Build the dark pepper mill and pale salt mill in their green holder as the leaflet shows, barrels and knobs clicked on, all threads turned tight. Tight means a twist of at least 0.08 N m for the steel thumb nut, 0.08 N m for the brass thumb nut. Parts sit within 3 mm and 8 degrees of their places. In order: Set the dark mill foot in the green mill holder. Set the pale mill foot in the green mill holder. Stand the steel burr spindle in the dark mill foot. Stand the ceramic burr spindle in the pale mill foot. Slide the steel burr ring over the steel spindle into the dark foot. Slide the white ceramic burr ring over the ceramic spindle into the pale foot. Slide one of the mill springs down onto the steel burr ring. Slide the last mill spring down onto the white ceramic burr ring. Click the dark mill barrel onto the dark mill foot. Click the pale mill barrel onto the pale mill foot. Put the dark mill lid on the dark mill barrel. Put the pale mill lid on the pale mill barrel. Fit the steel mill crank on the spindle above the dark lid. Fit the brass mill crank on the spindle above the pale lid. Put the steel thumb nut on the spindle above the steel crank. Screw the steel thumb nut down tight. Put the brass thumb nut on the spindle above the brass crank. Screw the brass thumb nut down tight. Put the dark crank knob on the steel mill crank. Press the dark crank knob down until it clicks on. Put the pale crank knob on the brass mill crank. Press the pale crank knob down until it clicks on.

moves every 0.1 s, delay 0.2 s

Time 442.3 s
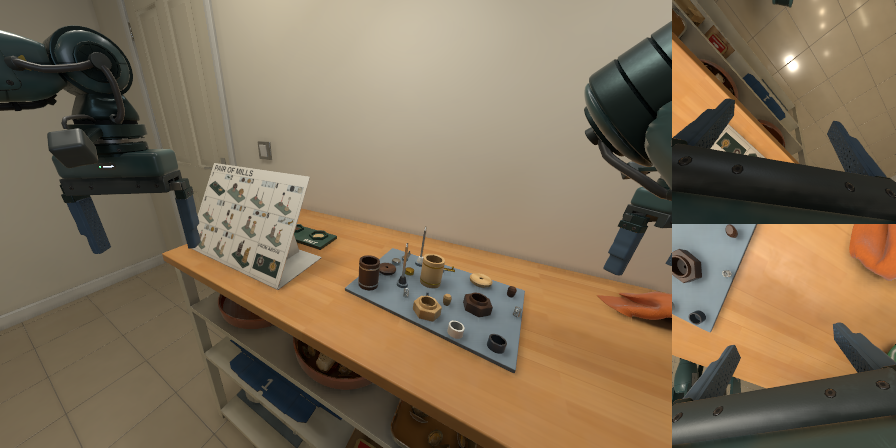C523 R622558332500600500599500512110e557498296 L432544326500600500401500488110e393503264 E493523

hold
R500498500 L500498500
R500494500e500494500 L500494500e500494500
R500488500e500487500 L500488500e500487500
R500482500e500481500 L500483500e500481500
R500478500e500479500 L500478500e500479500
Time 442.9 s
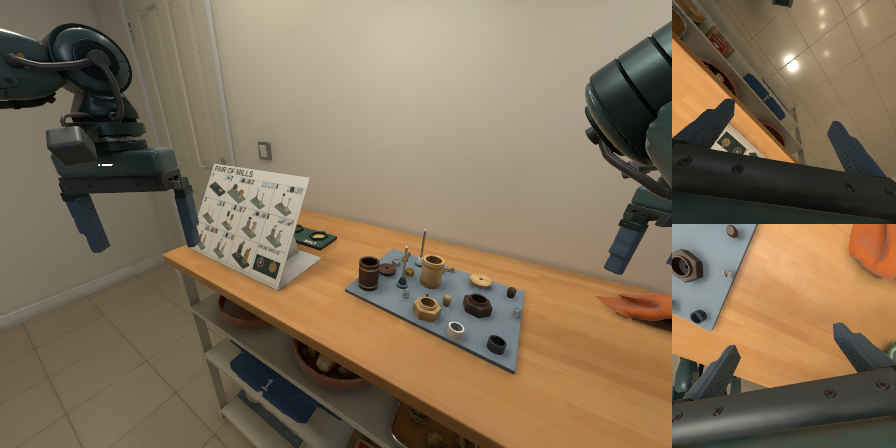C523 R622558332500600500599500512110e557498295 L432544326500600500401500488110e393503263 E493523

R500473500e500478499 L500473500e501477500
R500474500e500478499 L500474500e501478500
R500477500e500479500 L501478500e501479500
R500480500e500479500 L500479500e500479500
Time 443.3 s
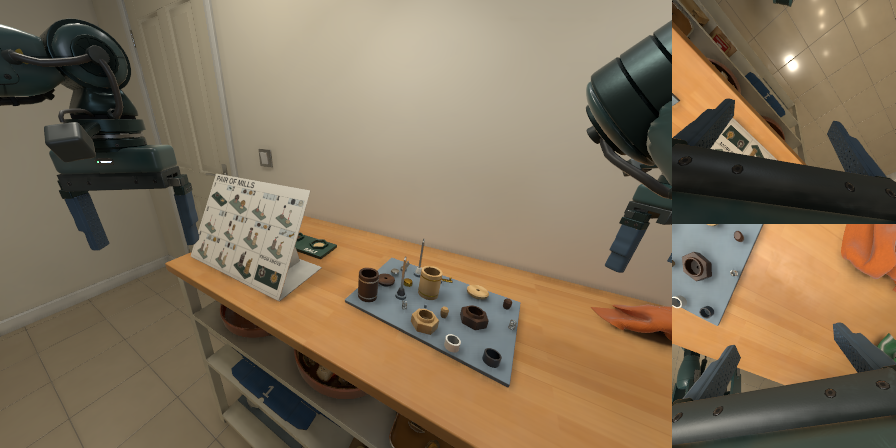C523 R622556332500600500599500512110e557499295 L432543326500600500401500488110e393504263 E493523

R500480500e500479500 L500479500e500479500
R500481500e500479500 L500480500e499480500
R500480500e500479500 L500480500e500479500
R500479500e500479500 L500479500e500479500
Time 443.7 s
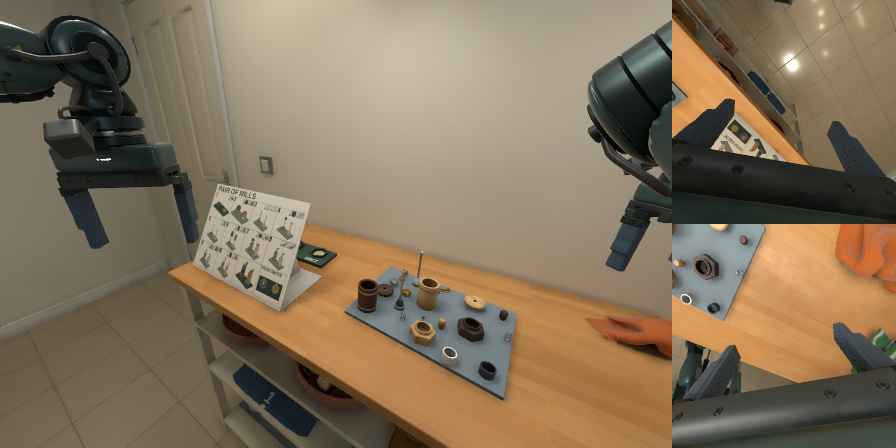C523 R622556332500600500599500512110e557499295 L433542326500600500401500488110e394504264 E493523

R500478500e500479500 L500479500e500479500
R500479500e500479500 L500479500e500479500
R500480500e500479500 L499480500e500479500
R500480500e500479500 L500479500e500479500
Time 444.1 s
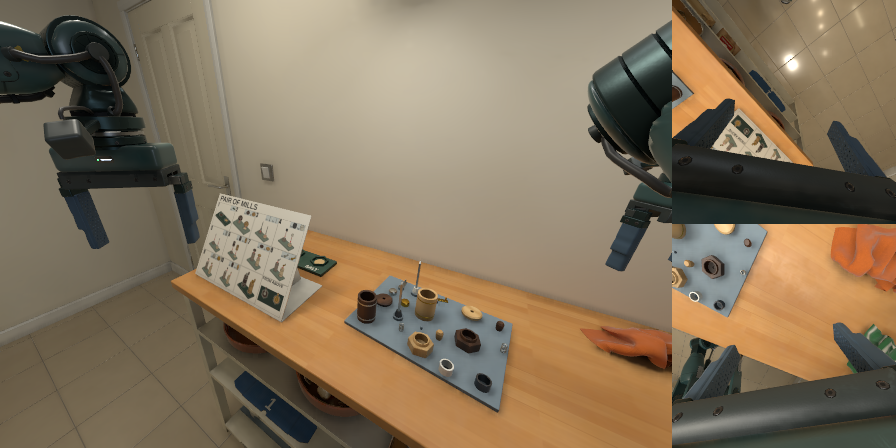C523 R622556332500600500599500512110e557499295 L433543326500600500401500488110e393504264 E493523

R500479500e500479500 L500480500e500479500
R500480500e500479500 L500480500e500479500
R500480500e500480500 L500480500e500480500
R500482500e500481501 L500481500e499481500
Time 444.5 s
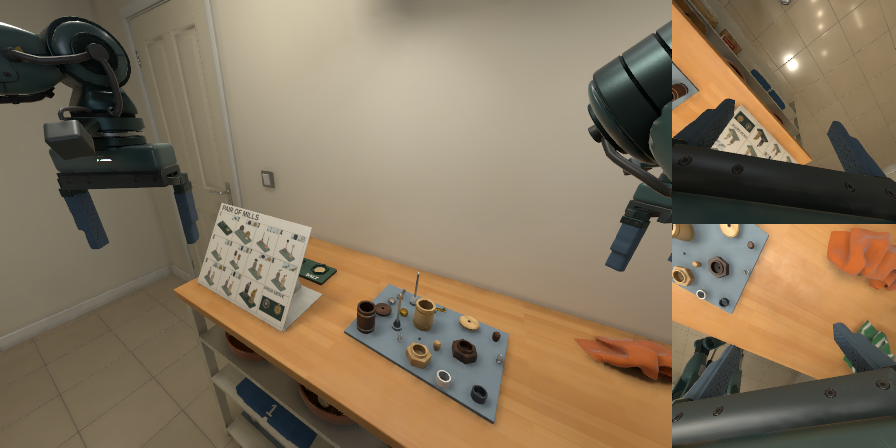C523 R622556332500600500599500512110e557499295 L432543326500600500401500488110e393504264 E493523

R500486500e499482502 L500486500e498482500
R500493500e500488501 L500493500e498488500
hold
hold
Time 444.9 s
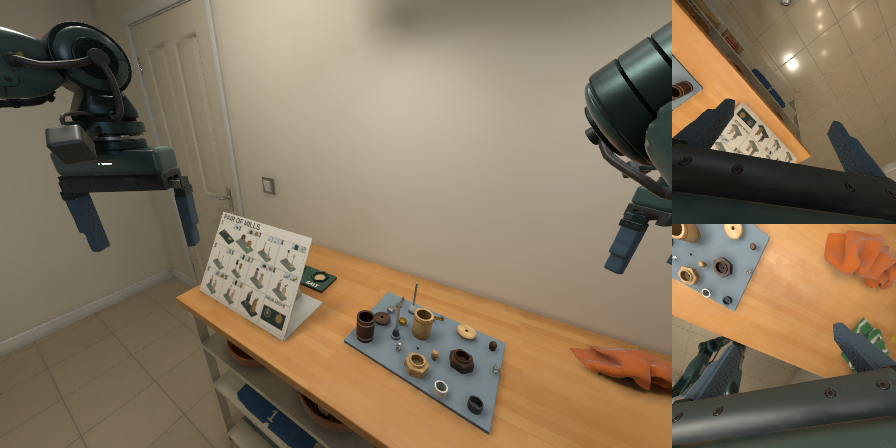C523 R622558333500600500599500512110e557499296 L432544326500600500401500488110e393504264 E493523

hold
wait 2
B500501499
B500503495
B501506489
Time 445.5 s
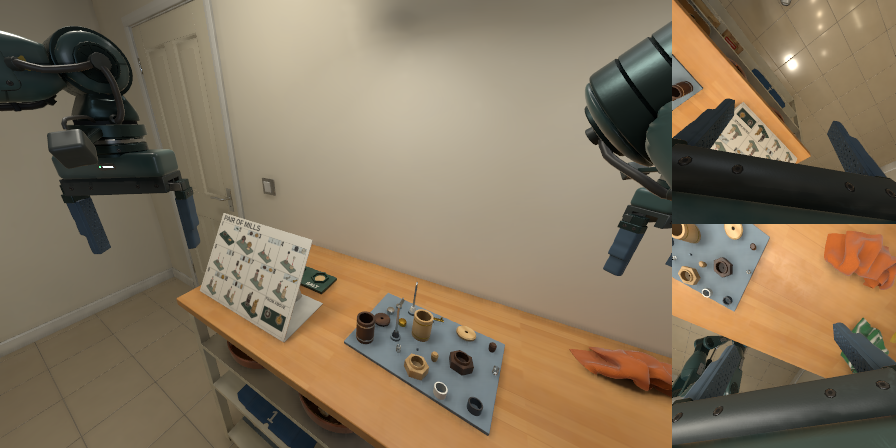C523 R622558332500600500599500512110e557498296 L432544326500600500401500488110e393504264 E493523

B501509483
B502512477
B502515471
B503518465
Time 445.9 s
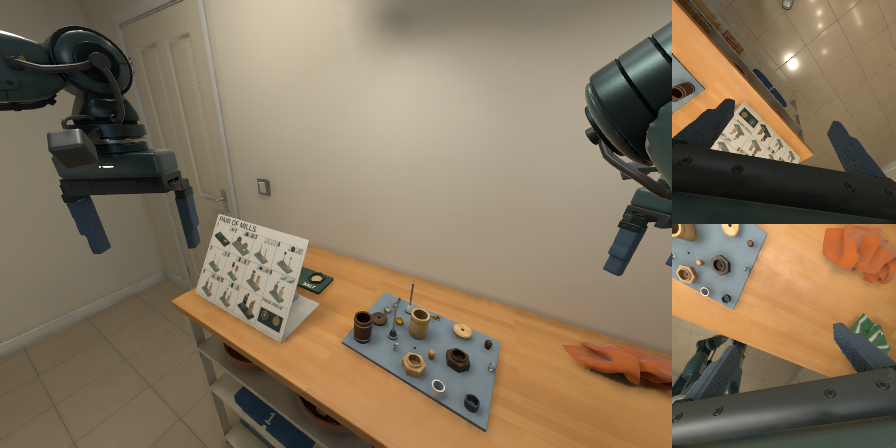C523 R622558332500600500599500512110e557498296 L432544326500600500401500488110e393504264 E493523

B503520460
B504523456
B504526451
B504528446
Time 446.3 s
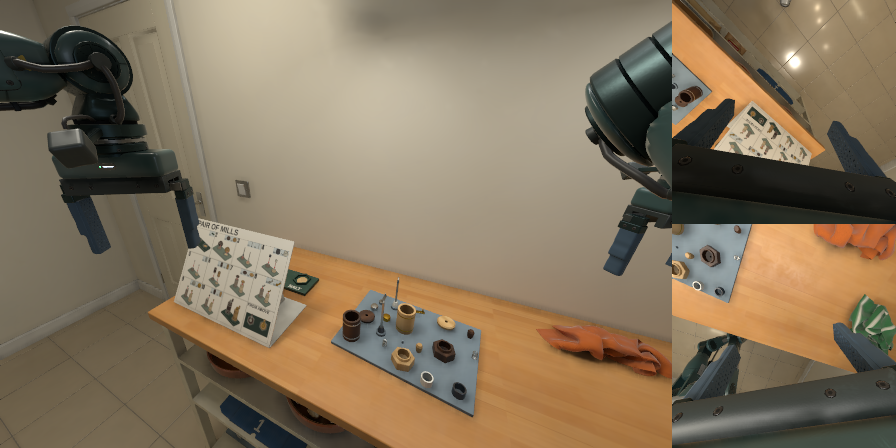C523 R622558332500600500599500512110e557498296 L432544326500600500401500488110e393503264 E493523

B505530442
B506532438
B506534435
B506535432
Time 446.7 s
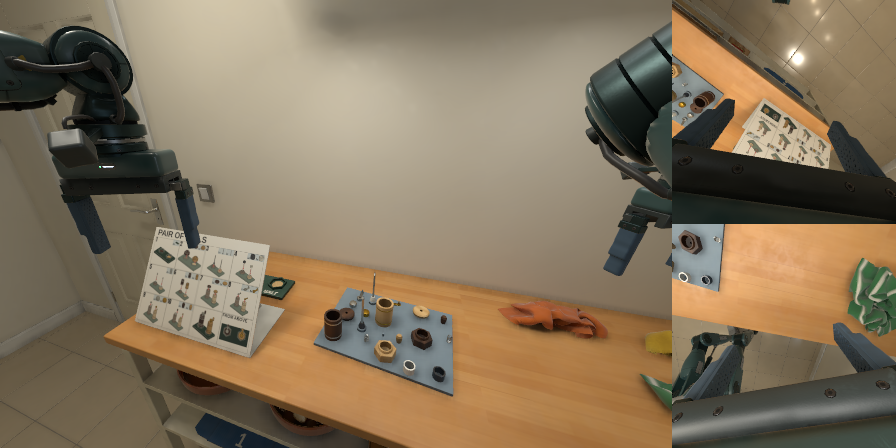C523 R622558332500600500599500512110e557498296 L432544326500600500401500488110e393504264 E493523

B507537429
B507538427
B507539425
B507539424
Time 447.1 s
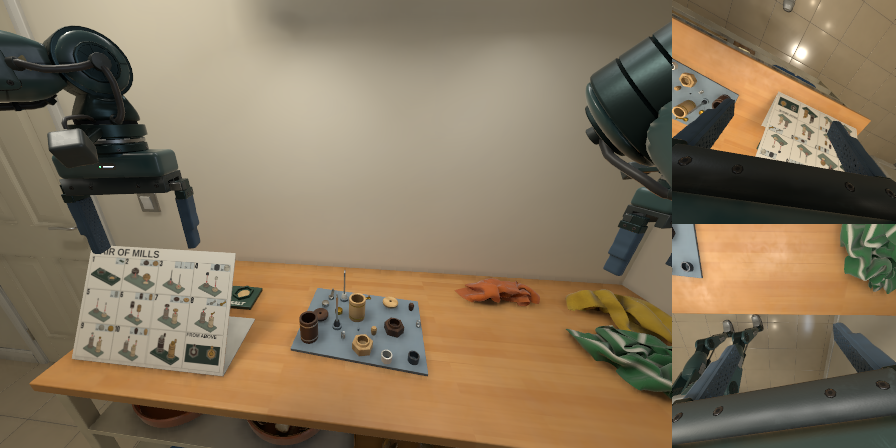C523 R622558332500600500599500512110e557498296 L432544326500600500401500488110e393503264 E493523

B508540423
B508540423
B508540423
B507539423
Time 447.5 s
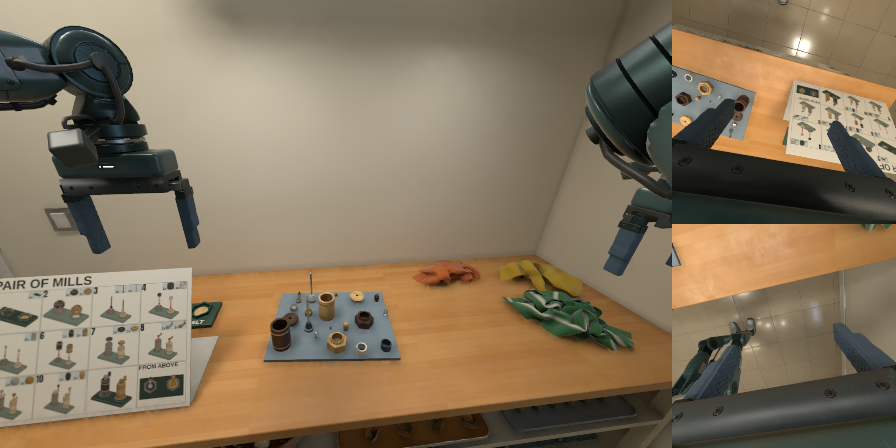C523 R622558332500600500599500512110e557498294 L432544326500600500401500488110e392503267 E493523

B507539424
B507539426
B507538428
B507536430
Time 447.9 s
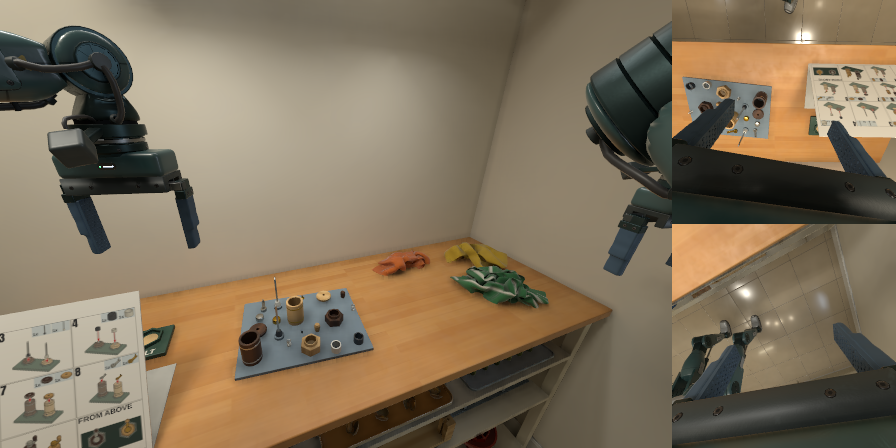C523 R622558332500600500599500512110e557498294 L432544326500600500401500488110e392503267 E493523

B506534433
B506533436
B505532439
B505530443
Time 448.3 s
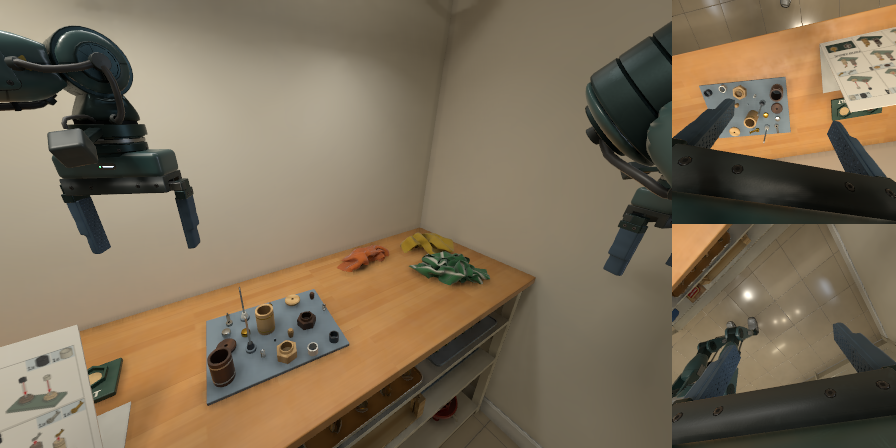C523 R622558332500600500599500512110e557498295 L432544326500600500401500488110e393503264 E493523

B504527448
B504524452
B504522457
B503520463
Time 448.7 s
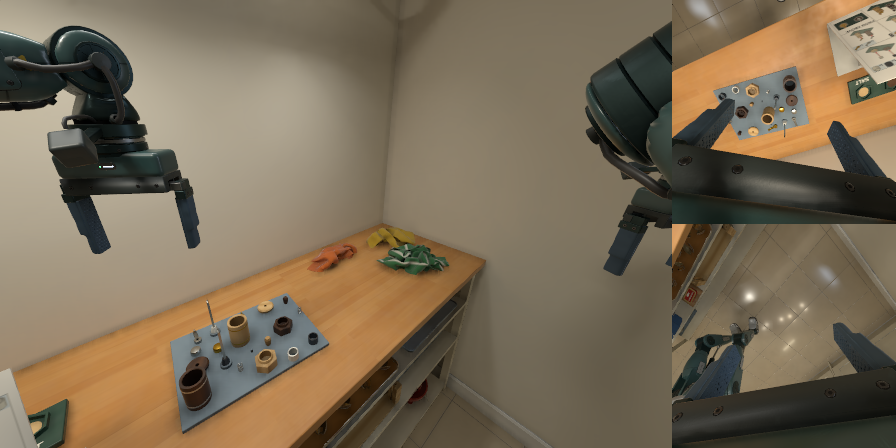C523 R622558332500600500599500512110e557498296 L432544326500600500401500488110e393503264 E493523

B502517468
B502514473
B502511479
B501508485
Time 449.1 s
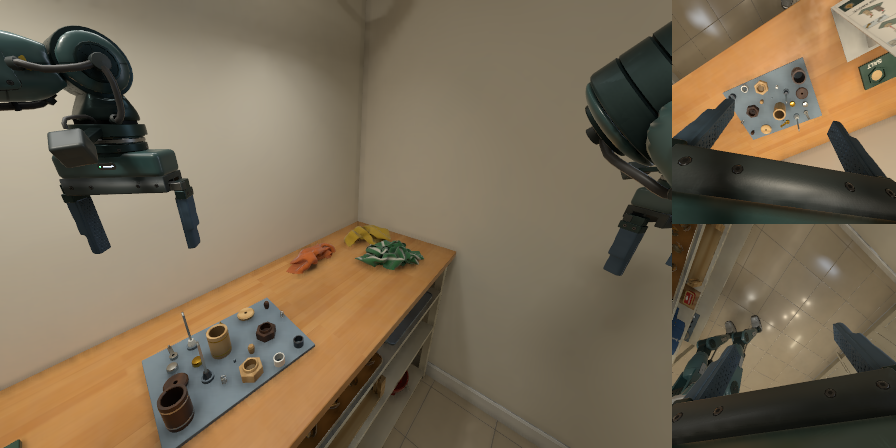C523 R622558332500600500599500512110e557498295 L432544326500600500401500488110e393503263 E493523

B500504491
hold
hold
hold
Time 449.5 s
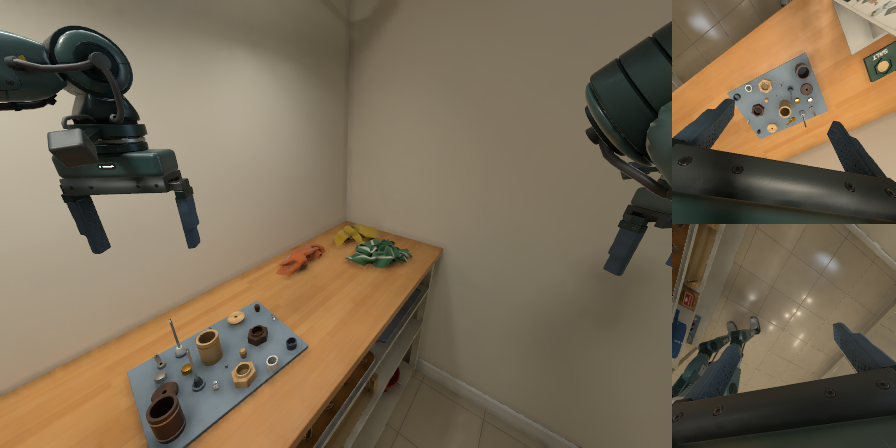C523 R622558332500600500599500512110e557498295 L432544326500600500401500488110e393503263 E493523

hold
hold
hold
hold
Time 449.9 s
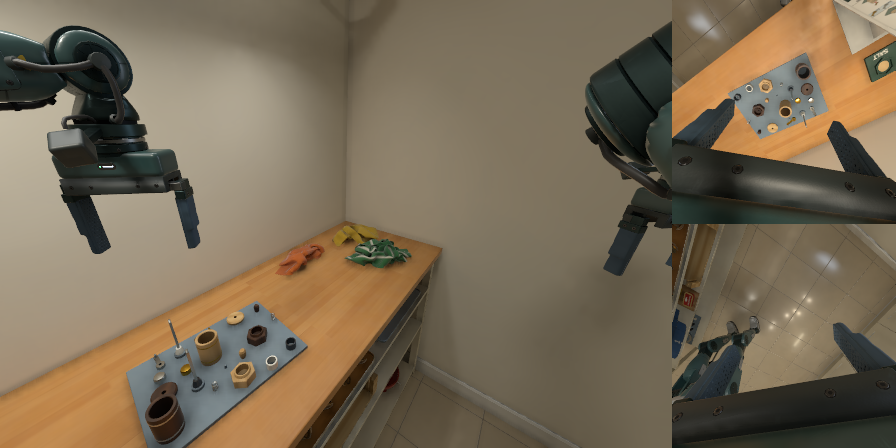C523 R622558332500600500599500512110e557498295 L432544326500600500401500488110e393503263 E493523

E503501
E519505
E548512
E583521
E613529
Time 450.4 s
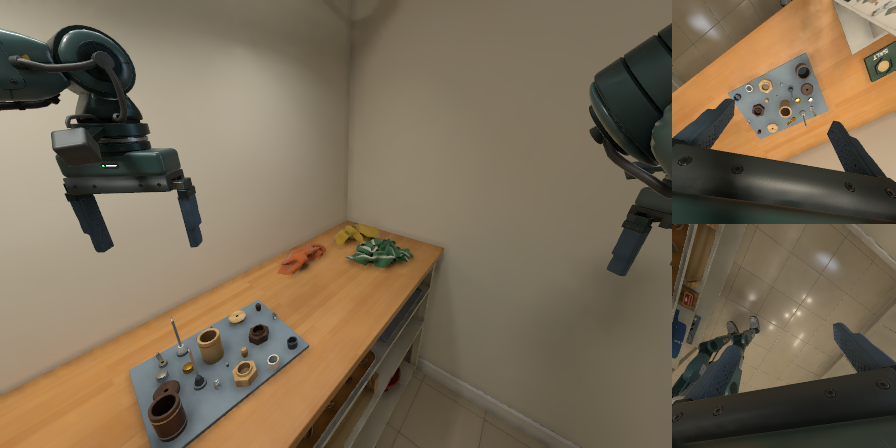C523 R624558330500600500599500511110e558498294 L434544327500600500401500490110e394503265 E494523

E632535
E637536
E626533
E601526
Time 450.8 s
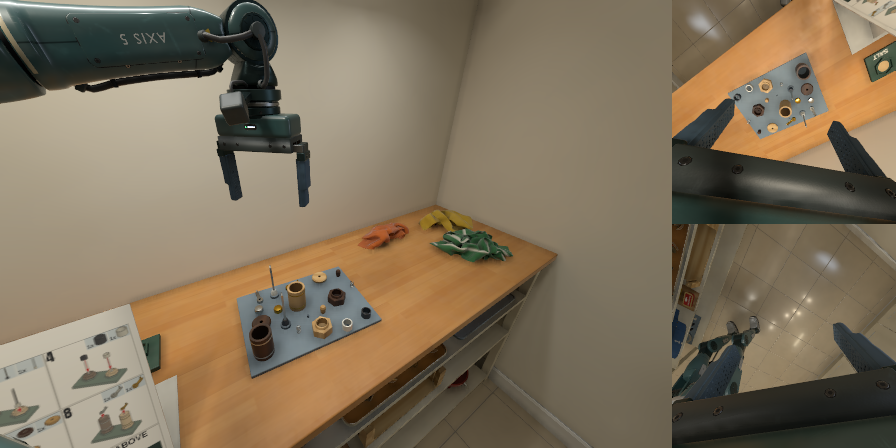C529 R655555271500600500595500470110e580496265 L480542344500600500405500530110e418501304 E517529

E565517
hold
hold
hold
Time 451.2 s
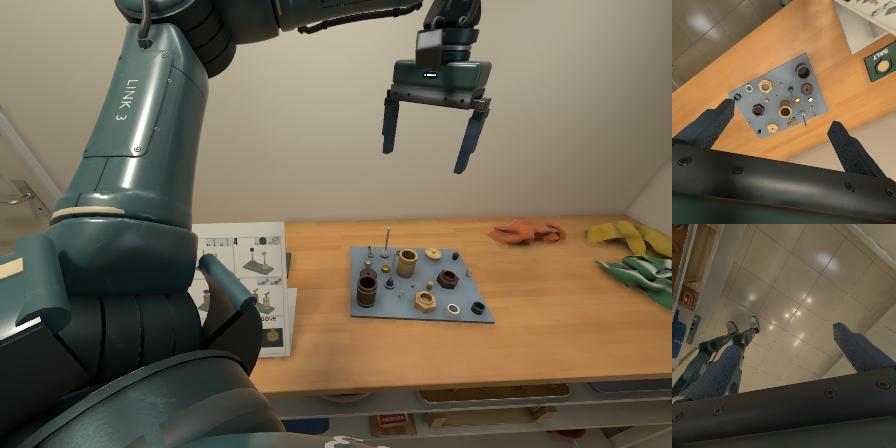C537 R658552192500600500570500429110e589493222 L537539339500600500430500572110e464498333 E545537

hold
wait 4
L502501501500498500500
L504503502500494500500
L506506504500491499500
